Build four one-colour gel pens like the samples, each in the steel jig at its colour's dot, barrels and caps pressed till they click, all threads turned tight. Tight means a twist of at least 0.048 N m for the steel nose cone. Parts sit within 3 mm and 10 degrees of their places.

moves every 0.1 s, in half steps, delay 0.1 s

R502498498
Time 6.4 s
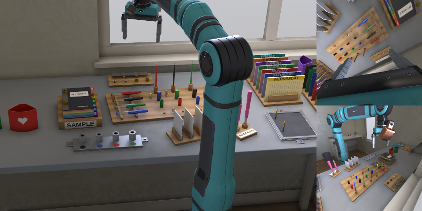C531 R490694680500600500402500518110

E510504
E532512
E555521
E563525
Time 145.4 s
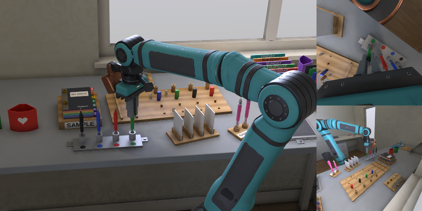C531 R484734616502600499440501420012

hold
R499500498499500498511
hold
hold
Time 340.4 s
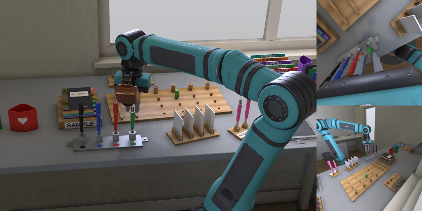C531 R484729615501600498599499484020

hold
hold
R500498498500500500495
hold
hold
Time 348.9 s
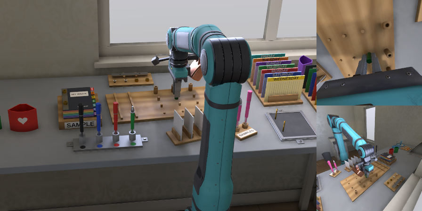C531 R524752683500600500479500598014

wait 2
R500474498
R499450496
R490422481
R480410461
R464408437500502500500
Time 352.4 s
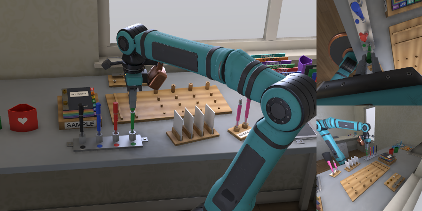C531 R484724615499600500486500599014

R500516500
R500514500
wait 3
R500504498
R498496498
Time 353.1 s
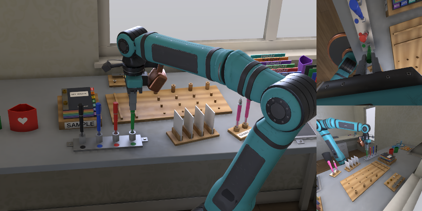C531 R484726616499600500486500599014

R498494498
hold
hold
R500494498500500500511
hold
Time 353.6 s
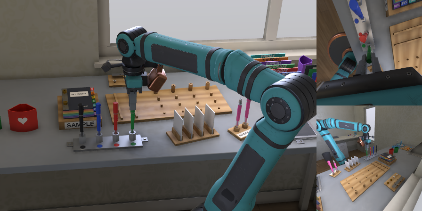C531 R484726616499600500486500599014

hold
hold
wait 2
R500486498
R500474498
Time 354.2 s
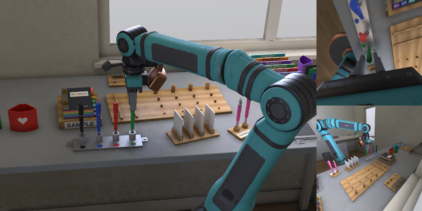C531 R484725616499600500486500599025

R500456498
R498444500
R498438500
R500440498
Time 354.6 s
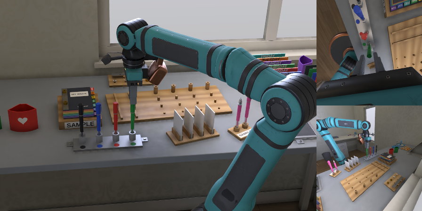C531 R484718616499600500486500599025

R500452498
R500464498
R498480498
hold
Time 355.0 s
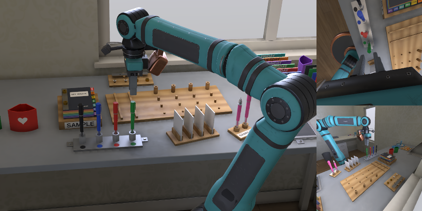C531 R485710616499600500486500599025

R500496498
hold
hold
hold
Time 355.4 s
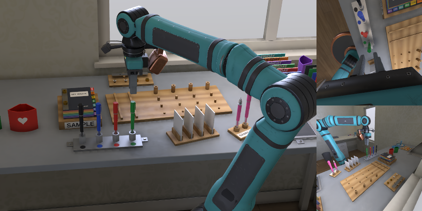C531 R485710616499600500486500599025

hold
hold
hold
hold
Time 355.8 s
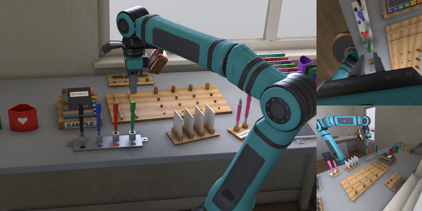C531 R485710616499600500486500599025

done
